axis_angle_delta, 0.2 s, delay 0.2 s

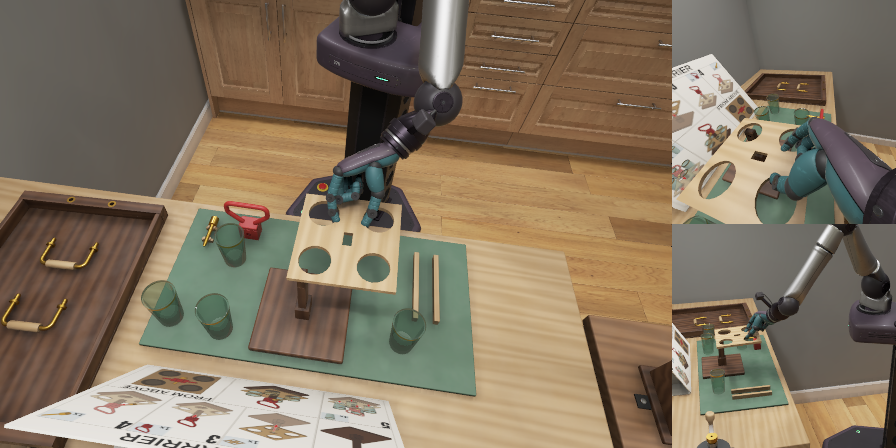R 550 210 186, 60 22 -77, 34 -94 0, 21, tips 15 21 124, 15 71 125, 7 45 63, -10 42 56, -22 42 51. Camera 955 375 734, -55 -26 -79, -48 88 5

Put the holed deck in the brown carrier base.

position: 3.0 -1.3 0.0; rotation: -0.19 -0.97 0.12 1.6; gripper: 0.6; thumb: 0.2 2.2 -0.6; index: 0.3 -2.3 -0.6; middle: 0.0 0.0 0.0; ring: 0.0 0.0 0.0; little: 0.0 0.0 0.0
